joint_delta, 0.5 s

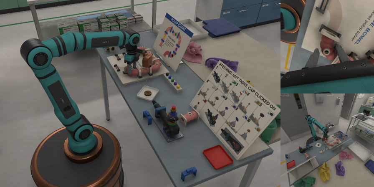R joints 5 -17 120 0 77 64, 474 -39 914, -1 0 -100, 93 36 -1, 53. Base. Camera -420 -1108 1848, 52 58 -63, 74 -67 0

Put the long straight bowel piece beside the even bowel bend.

R614507442465555277500 B500500500
